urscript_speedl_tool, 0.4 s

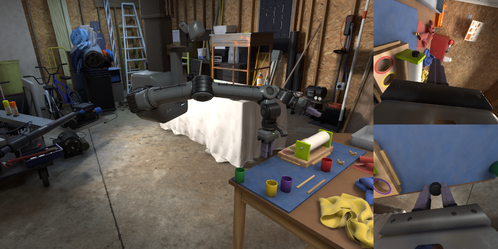R 355 532 1000, 0 100 0, -80 -1 -60, 28. L 696 428 1229, 52 26 -82, 16 -96 -21, 0. Base. Camera 613, -1 35 94, 100 4 0

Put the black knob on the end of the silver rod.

speedl(in_tool([-0.001, 0.002, -0.182, 0.01, 0.01, 0.00]), a=5) # right
rq_move(254) # right
speedl(in_tool([0.000, 0.000, 0.000, 0.00, 0.00, 0.00]), a=5) # left
rq_move(255) # left
set_base([0.000, 0.000, 0.000])
